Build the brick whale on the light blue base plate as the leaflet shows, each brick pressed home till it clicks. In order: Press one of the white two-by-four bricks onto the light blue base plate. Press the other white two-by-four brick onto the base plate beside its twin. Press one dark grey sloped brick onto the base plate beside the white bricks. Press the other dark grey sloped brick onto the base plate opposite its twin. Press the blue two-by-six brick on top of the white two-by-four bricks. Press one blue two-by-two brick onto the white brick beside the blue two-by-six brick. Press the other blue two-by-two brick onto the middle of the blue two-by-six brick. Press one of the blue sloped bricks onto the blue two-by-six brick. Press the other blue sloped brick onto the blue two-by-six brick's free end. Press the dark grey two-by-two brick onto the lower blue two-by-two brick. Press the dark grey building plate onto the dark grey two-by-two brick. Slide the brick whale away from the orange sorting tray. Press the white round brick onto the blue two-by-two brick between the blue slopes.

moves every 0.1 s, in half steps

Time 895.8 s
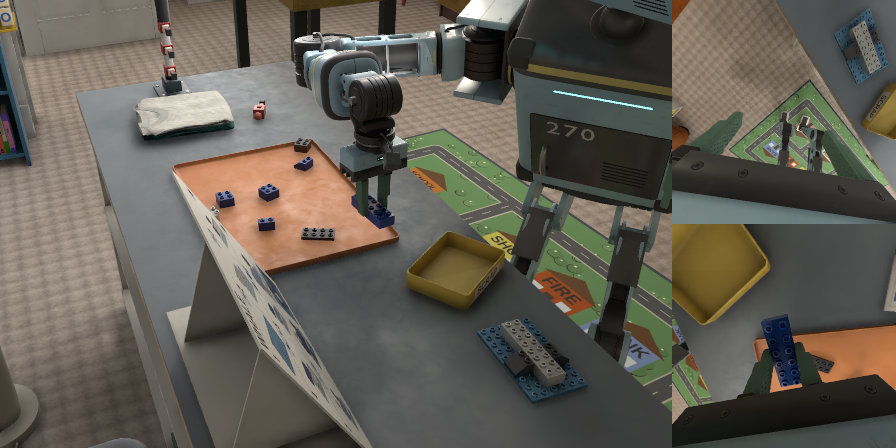C534 R517676519500600500414500449030e490632590 L635643469501600500411501545110e711600466

R578500403500506500500
R578500403498508499500
R580500404498508499500e540496384
R580500404500508500500
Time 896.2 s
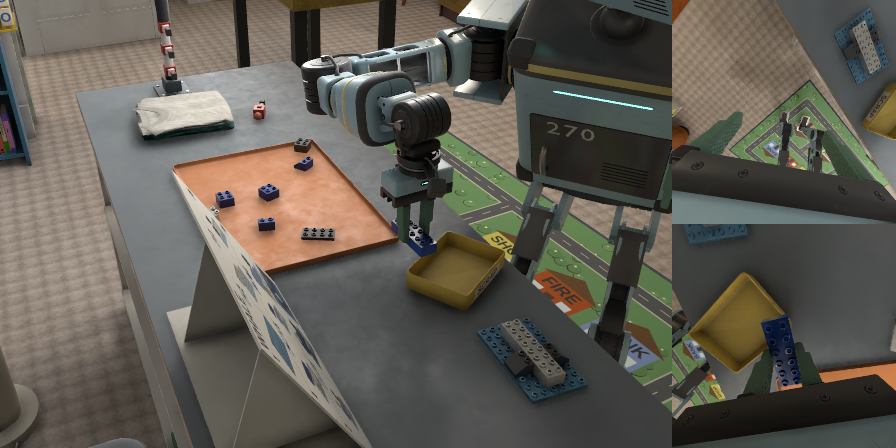C534 R534676499500600501411501454030e496634565 L635643469501600500411501545110e711600466

R578498403499506502500
R578498403497506501500
R578500403498506499500
R578502403498506499500
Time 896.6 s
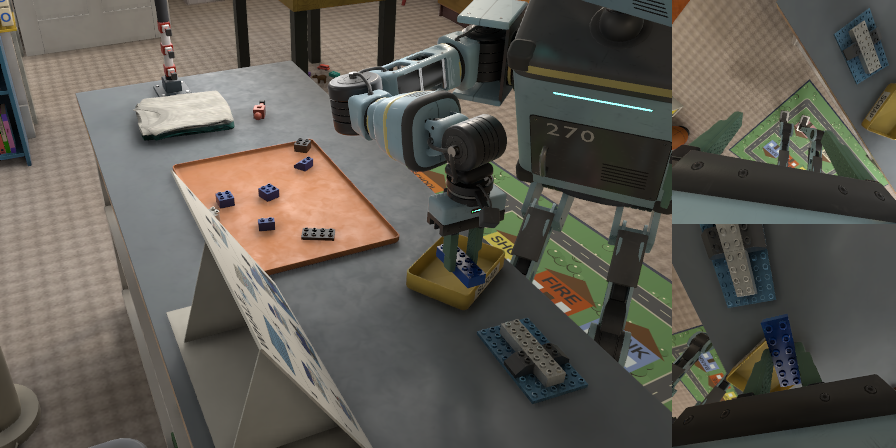C534 R551676478500600501409500459030e510633542 L635643469501600500411500545110e711600466

R578500403498506499500e589486416
R577502405500506500500
R576510406
R571526413497504501500
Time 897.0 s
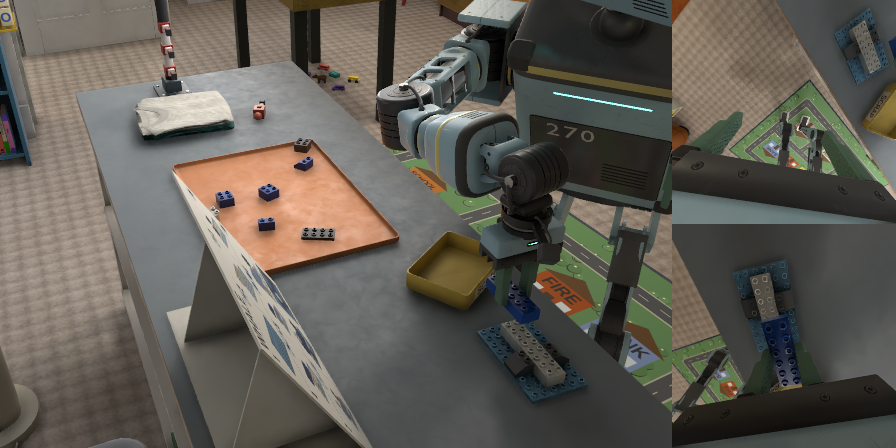C534 R568677458500600501407501462030e532631525 L635643469501600500411501545110e711600466

R548542436497504501500
R525554464
R508548484498502499500
R502534494
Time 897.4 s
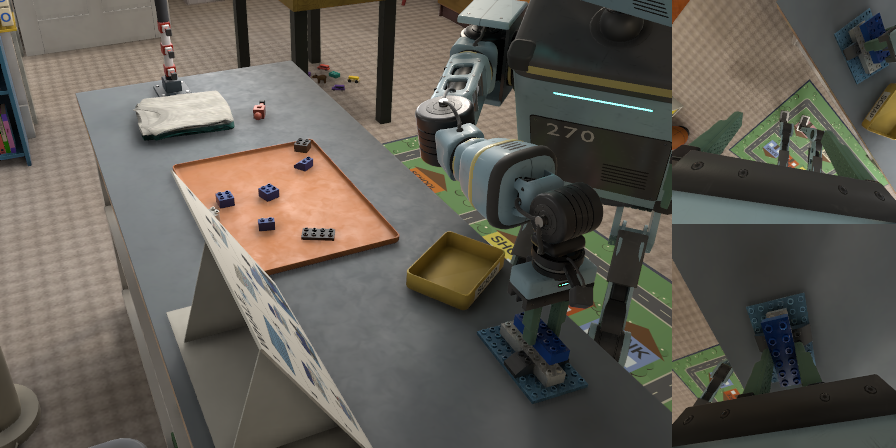C534 R576686448500600500407500464030e545635519 L635643469501600500411500545110e711600466

R498518499
hold
hold
hold
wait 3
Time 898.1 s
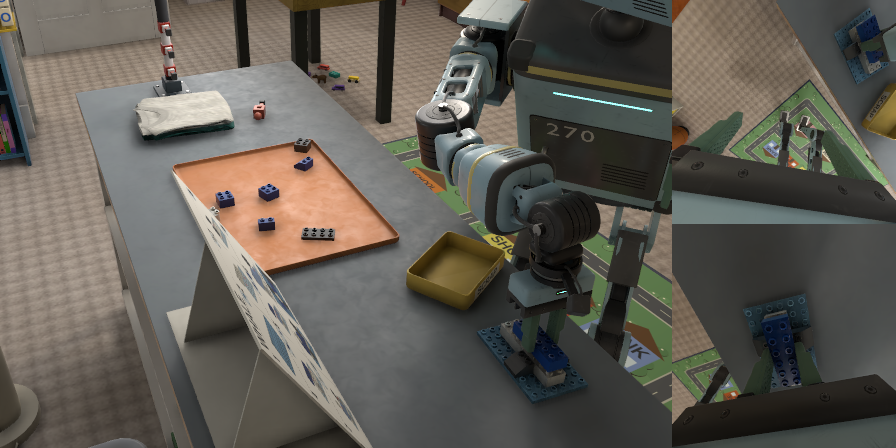C534 R575689448500600500406500465030e545636519 L635643469501600500411500545110e711600466

R502502501500498500500
R503504499
R503506499
R500506500
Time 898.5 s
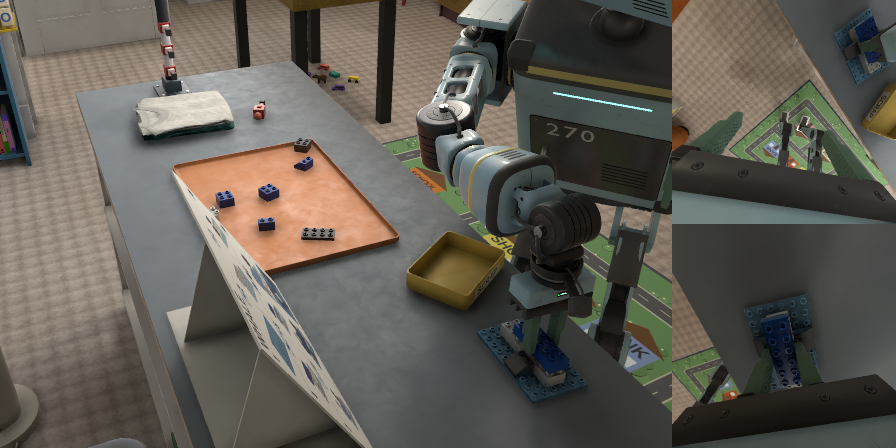C534 R576690448500600500407500464030e545636519 L635643469501600500411500545110e711600466

R500508500
R500508500
R500514500
R500522500
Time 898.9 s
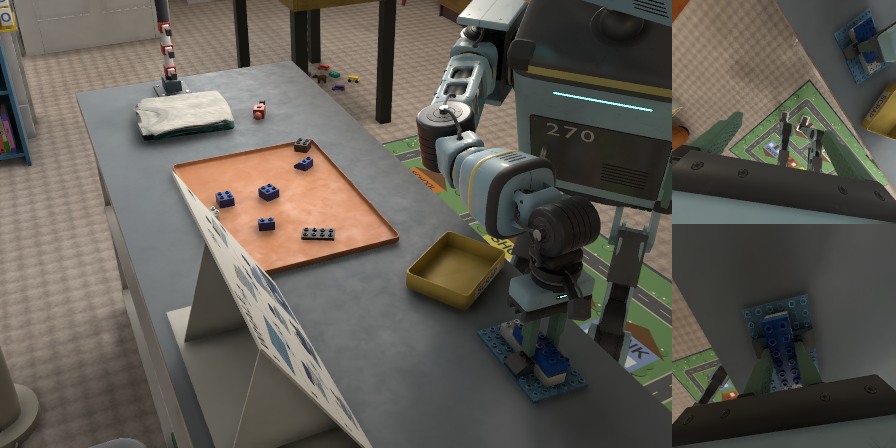C534 R576691448500600500407500464030e545637519 L635643469501600500411500545110e711600466

R500536500e502512501
R500550500
R500552500
R500542500
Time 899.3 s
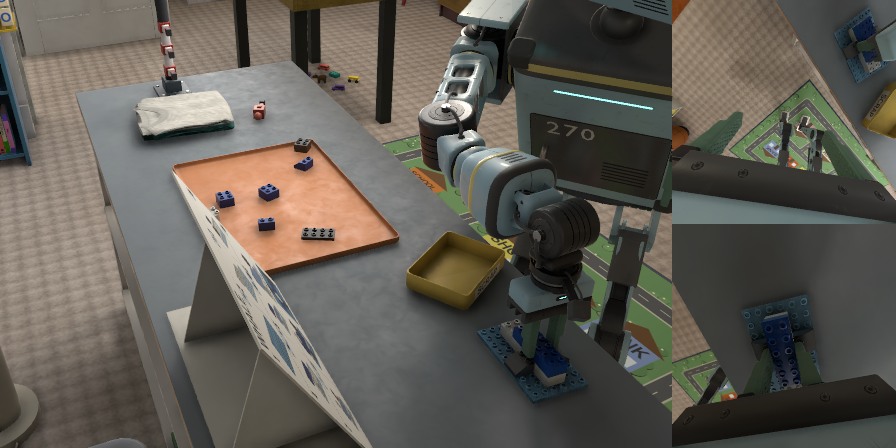C534 R576691448500600499407499464030e546637519 L635643470501600500411500545110e711600466

R500526500
R500508500
R500504500
hold
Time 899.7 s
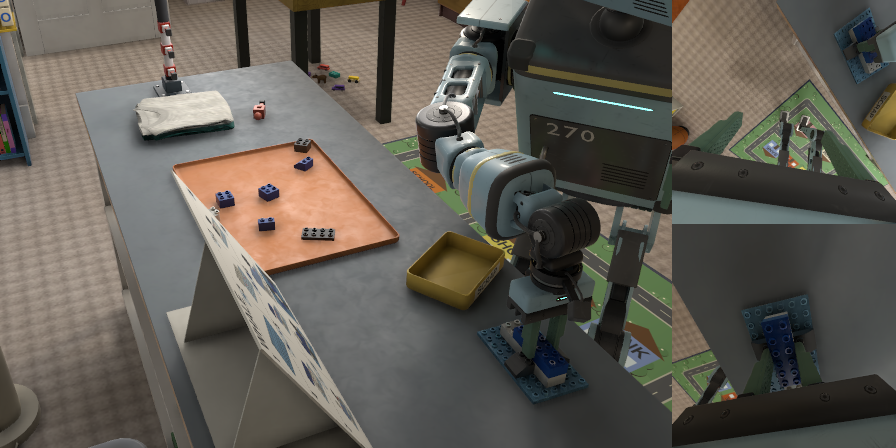C534 R576691448500600499407499464030e545637519 L635643469501600500411500545110e711600466

R499502502
hold
R499502502503500499513
hold
hold
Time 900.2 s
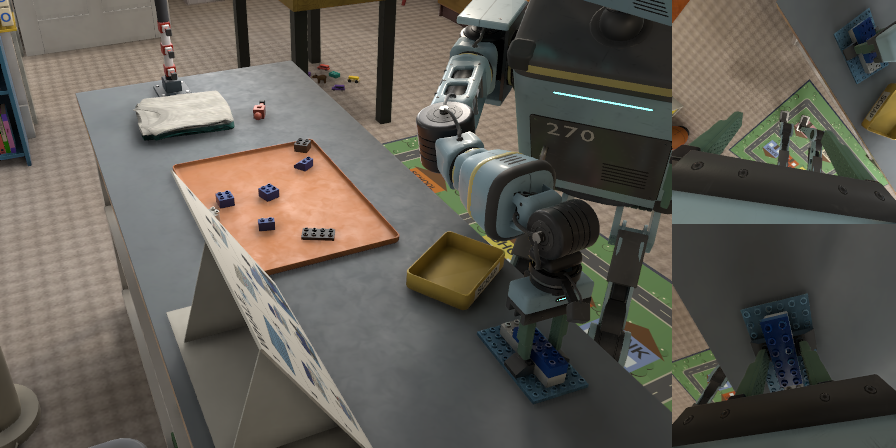C534 R576692448500600500407500464043e545637519 L635643469501600500411500545110e711600466

hold
R500498500
R500488500
R499472502
R489448512500506500500
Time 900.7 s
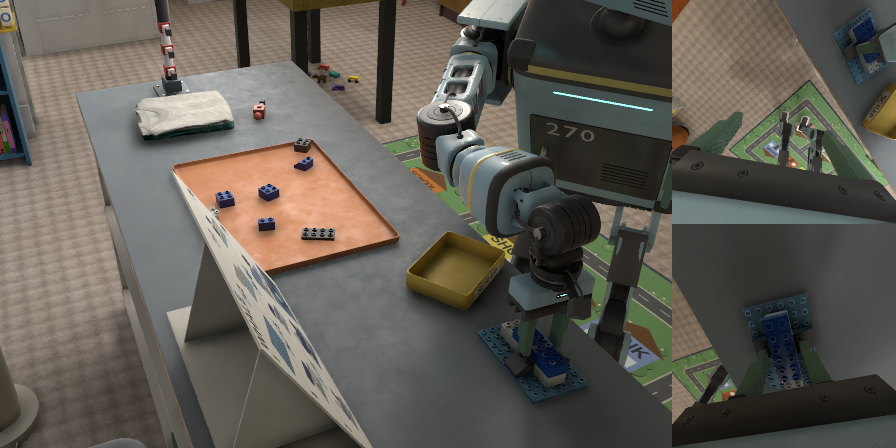C534 R576689448500600500407500464043e545636519 L635643469501600500411500545110e711600466

R476434527500510500500
R453440551500514500500e423476535
R433458573500518500500e399484552
R419478587500520500500e392500567
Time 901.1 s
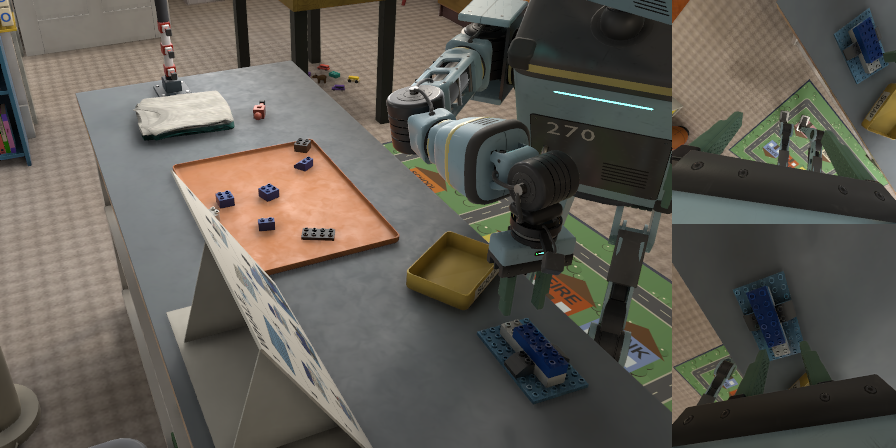C534 R566677458500600500404500473043e530631526 L635643469500600500411500545110e711600466

R415494592501522498500e395508576
R414502594503524499500
R414502594503526499500
R415500592500526500500
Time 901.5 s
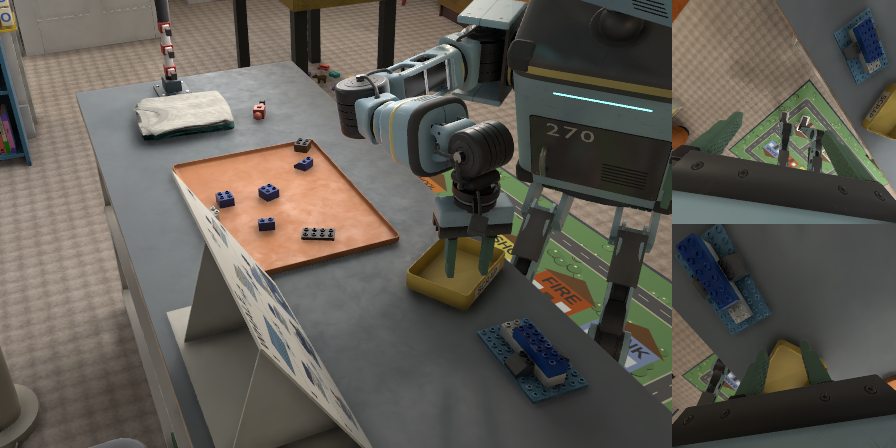C534 R548676478500600499400500490043e509633543 L635643469500600500411500545110e711600466

R414502594500528500500
R414502594503528499500e439500604
R415502592503528499500e447498609
R417502593503530499500e456496610
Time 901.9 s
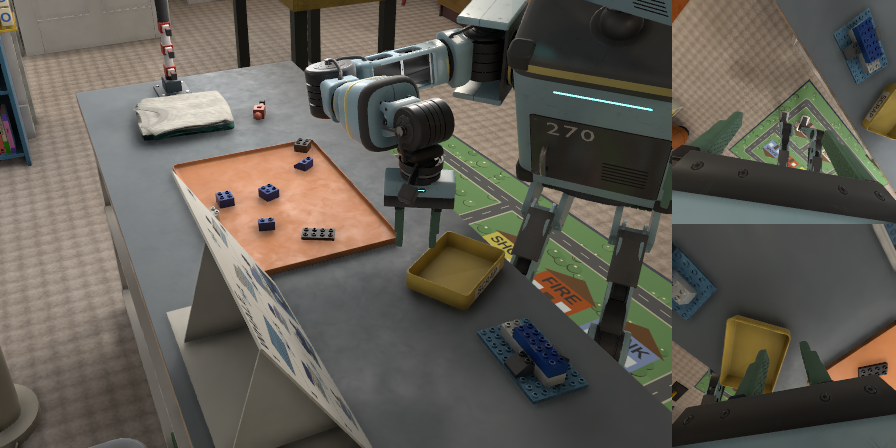C534 R530676498500600499401500511043e496634566 L635643469500600500411500545110e711600466

R417502593500530500500e465494612
R415500592500530500500
R415500592500530500500
R415500592503530499500
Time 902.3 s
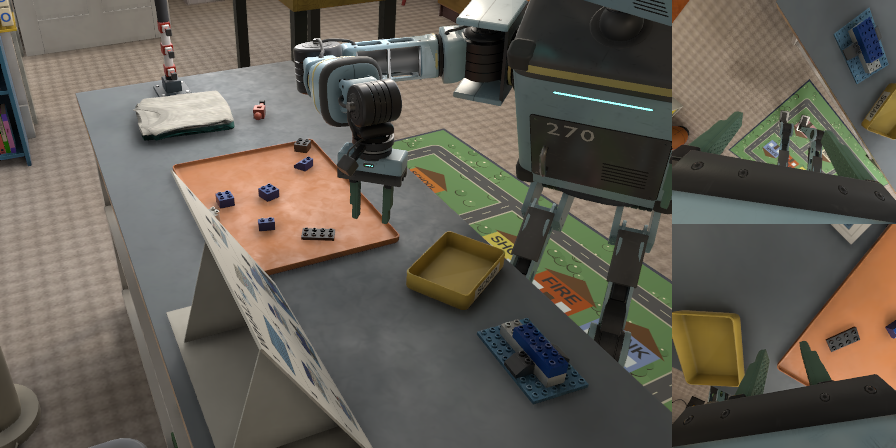C534 R512676518500600499406500533043e489633591 L635643469501600500411500545110e711600466

R416500591503528499500
R416500591500528500500
R415502592500528500500
R415500592500526500500
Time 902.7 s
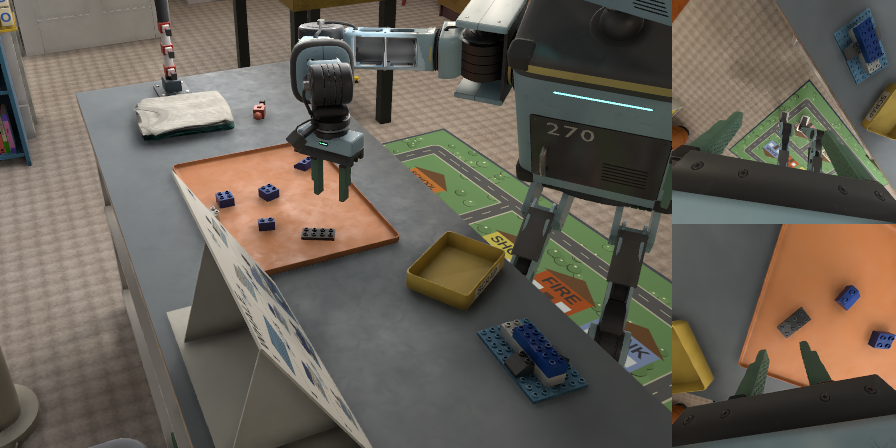C534 R494676537501600499415501552043e491631614 L635643469500600500411500545110e711600466

R415500592502524501500
R416500591502522501500
R416502591500522500500
R418508589500520500500
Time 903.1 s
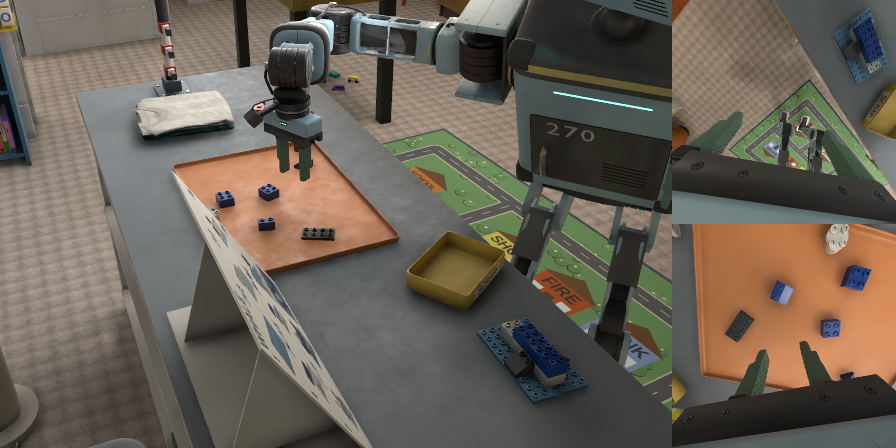C534 R476676557501600500425501566043e496627632 L635643469501600500411500545110e711600466

R424516584500516500500
R442532564502514501500
R463546540502512501500e508502517
R483544518e503508507
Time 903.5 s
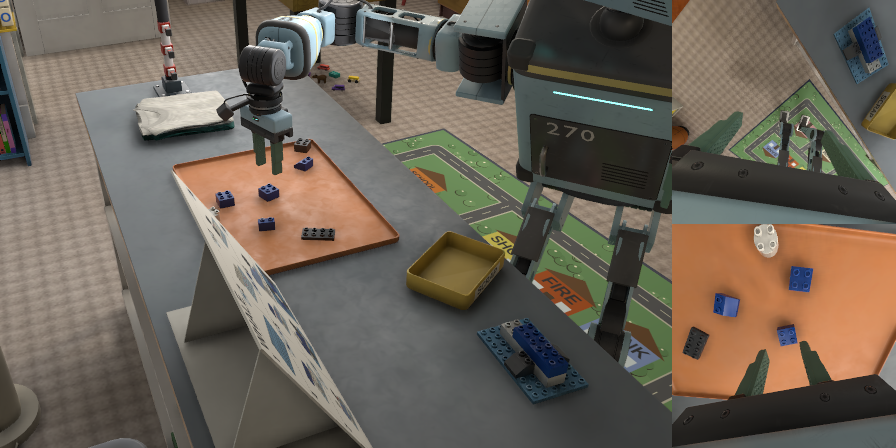C534 R463683571501600500433500574043e500625639 L635643469501600500411500545110e711600466

R494530505499502502500
R500516500
hold
hold
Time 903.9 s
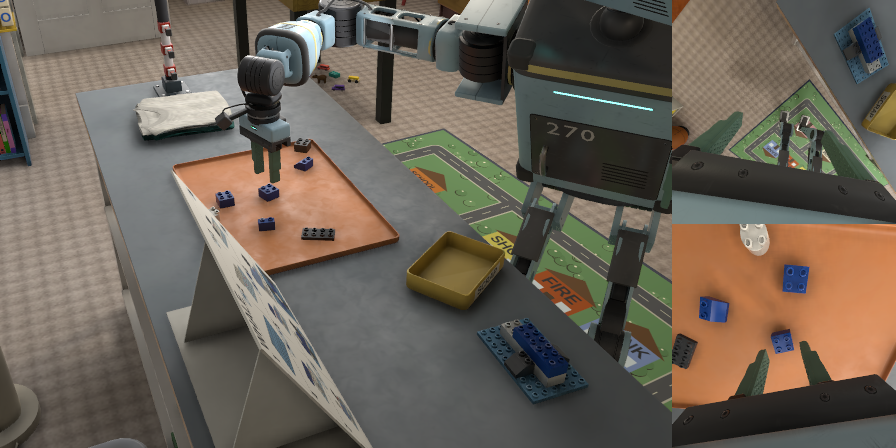C534 R463687572500600500433500575043e500625639 L635643469501600500411500545110e711600466

hold
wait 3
R501510498
R501520498
R503530499
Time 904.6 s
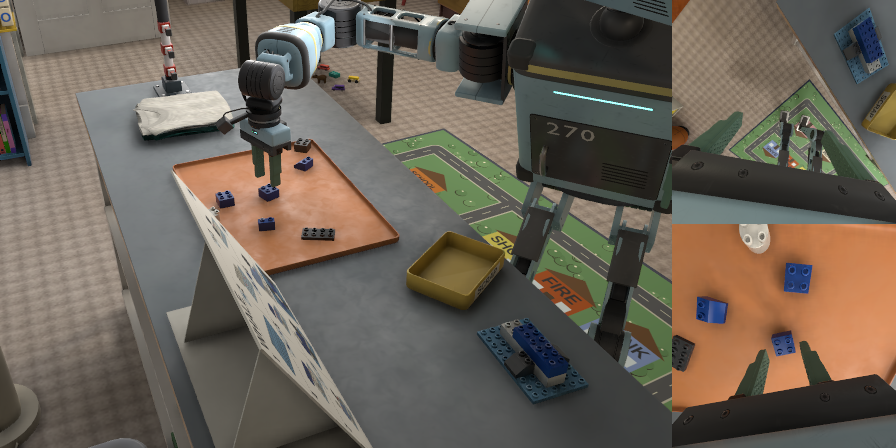C534 R463690572500600500433500574043e500626639 L635643469501600500411500545110e711600466

R503536499
R501532498
R500524500
R500516500
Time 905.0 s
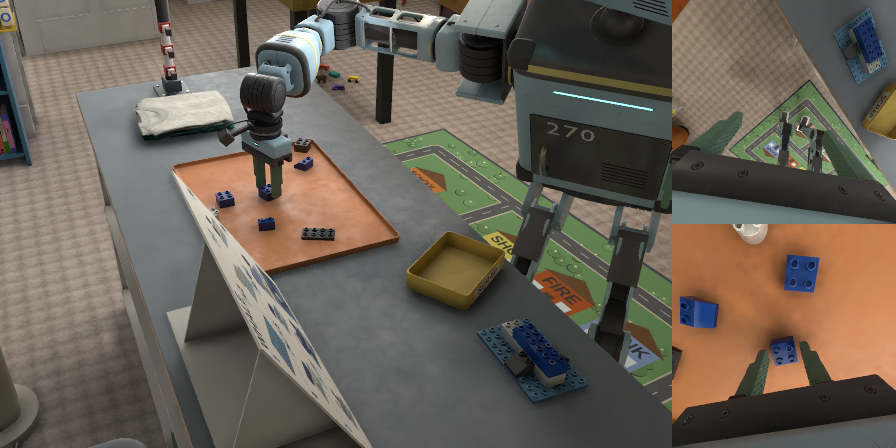C534 R463696572500600500433500574043e500626638 L635643469501600500411500545110e711600466

R500508500
hold
R500500500
R500500500500500500460
R500500500500500500460
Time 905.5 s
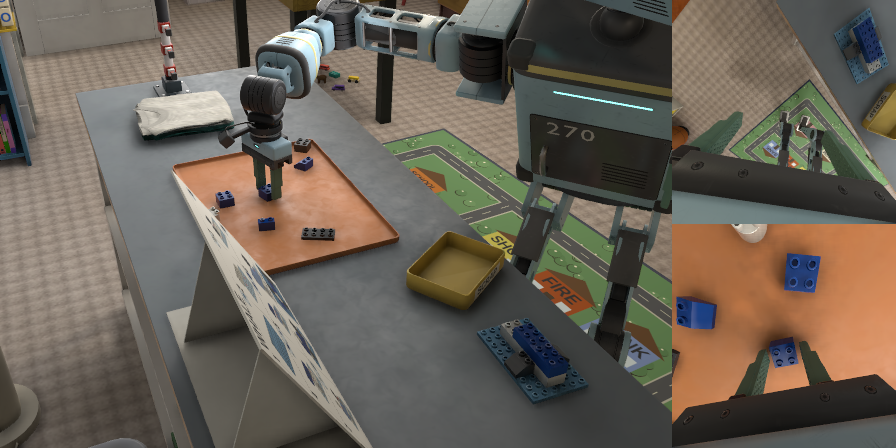C534 R463697572500600500433500574036e500626638 L635643469501600500411500545110e711600466

R500500500500500500463
hold
hold
hold
R500488500
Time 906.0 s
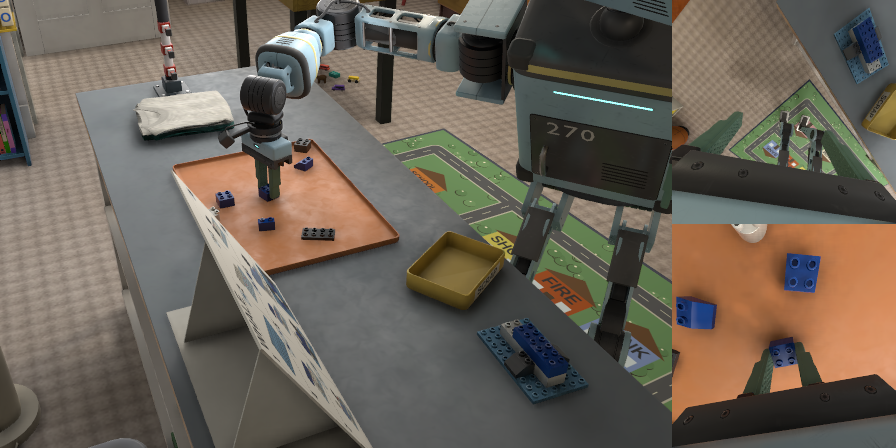C534 R463696572500600500433500574030e500626638 L635643469501600500411500545110e711600466

R501472498
R506448495500496500500
R515430486500492500500
R533424469500486500500
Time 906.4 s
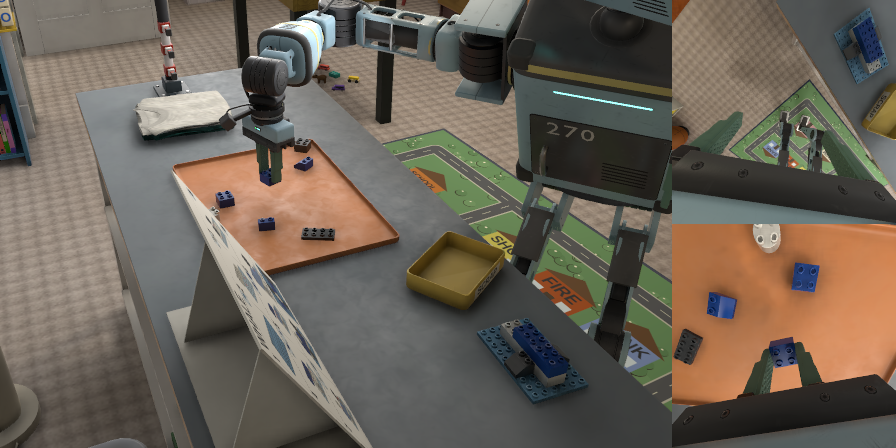C534 R465684569500600499430500572030e500625639 L635643469501600500411500545110e711600466

R551432450501480498500
R569456431501478498500
R581480417500478500500
R586496413500476500500
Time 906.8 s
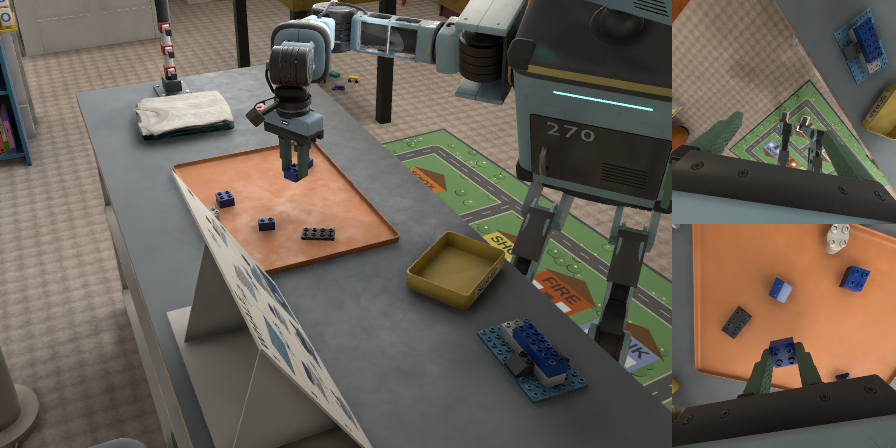C534 R481676554500600500420500560030e496627632 L635643469501600500411500545110e711600466

R586500413500472500500
R586500413500470500500e473514419
R587500414500470500500e478512412
R587500412500470500500e482514403
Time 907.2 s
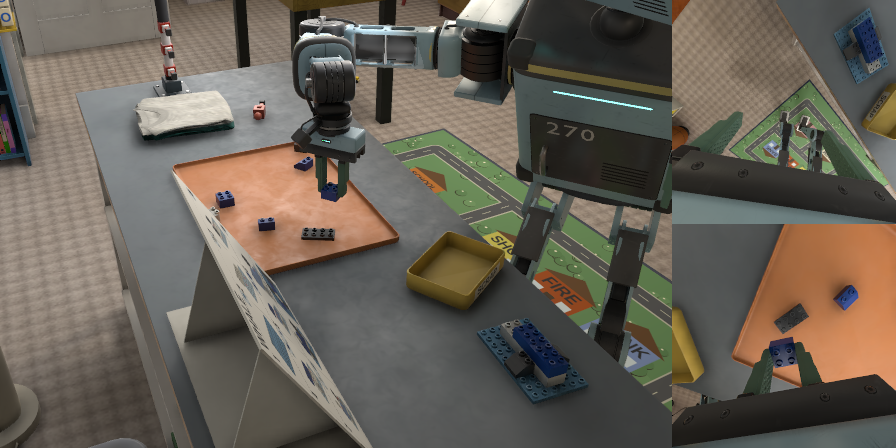C534 R499676536499600500409499541030e491630614 L635643469501600500411500545110e711600466

R586502413501470498500e487512394
R587500412499468497500
R586500413498468499500
R586500413500468500500
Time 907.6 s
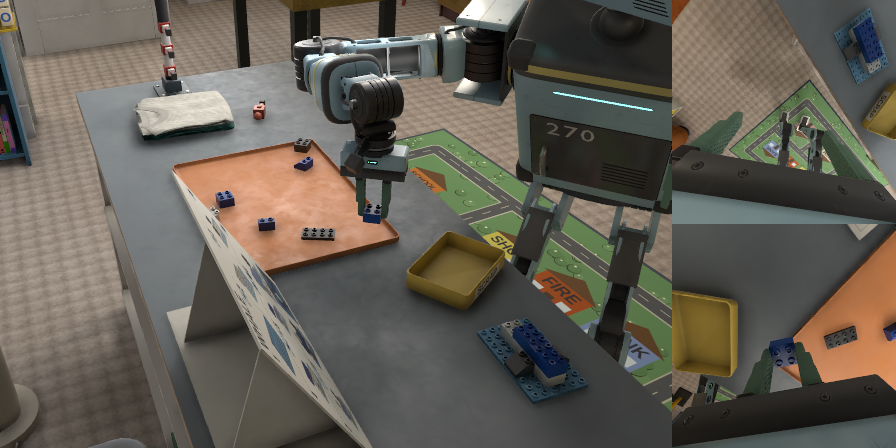C534 R518676517500600500402500518030e489633591 L635643469501600500411500545110e711600466

R586500413500468500500
R589500413498468499500
R587500414498470499500e537502392
R586500413500472500500e546498393
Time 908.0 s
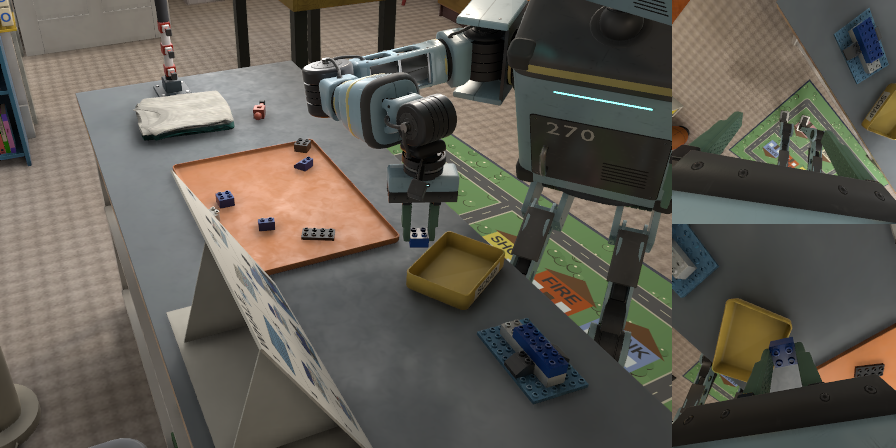C534 R536676498500600501400500495030e496635566 L635643469501600500411501545110e711600466

R586498413499472502500e555494395
R586500413497472501500e562496399
R587500412498474499500e569498406
R586502413500478500500e578498410
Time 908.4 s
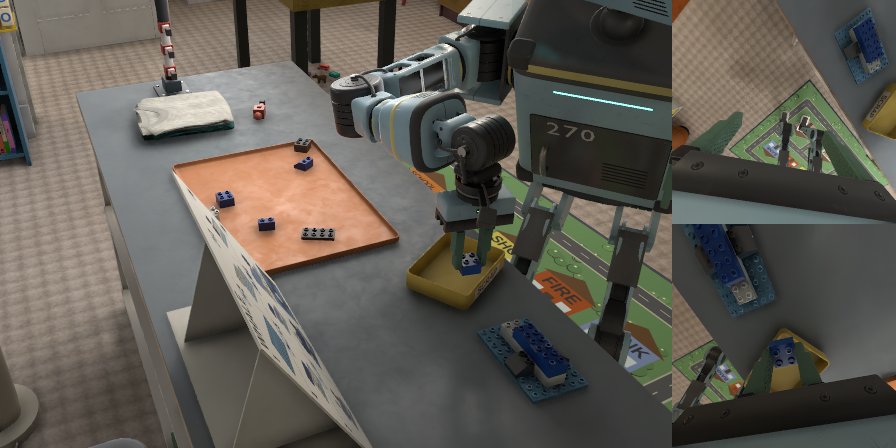C534 R555676479500600501403500475030e509634544 L635643469501600500411500545110e711600466

R584506417500482500500e582496418
R570520429498484499500e573502436
R553532447497486501500e555508458
R529540469497492501500
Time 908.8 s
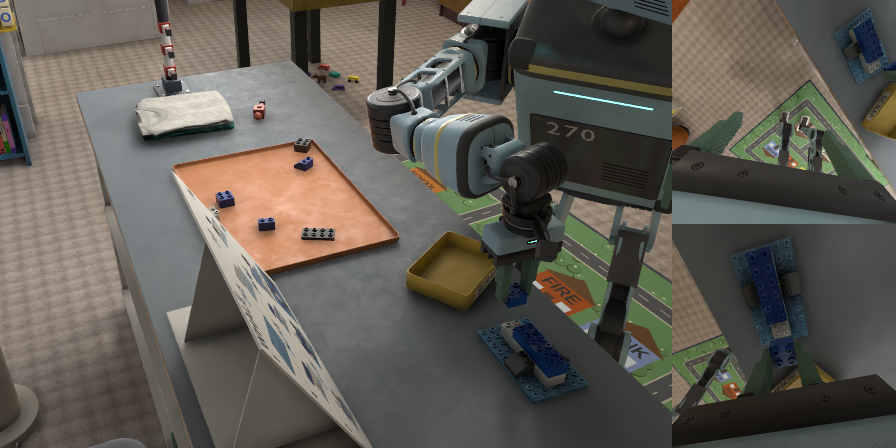C534 R569681466500600500407500464030e525634530 L635643469501600500411500545110e711600466

R511540488498496499500
R502534497
R500528500
R498516499
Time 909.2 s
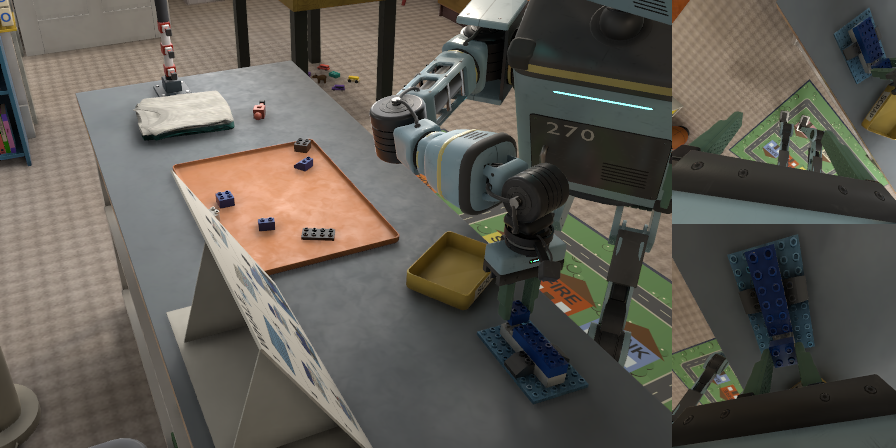C534 R570688465500600500407500463030e526638529 L635643469501600500411500545110e711600466

hold
hold
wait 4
R502504494
R503506488
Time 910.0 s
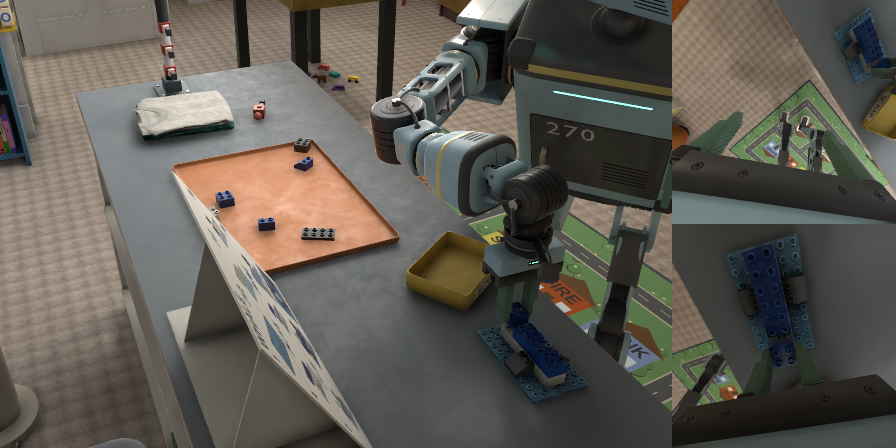C534 R569688464500600500407500464030e527638529 L635643469501600500411500545110e711600466

R504508491
R502506497
R501506498
R500508500
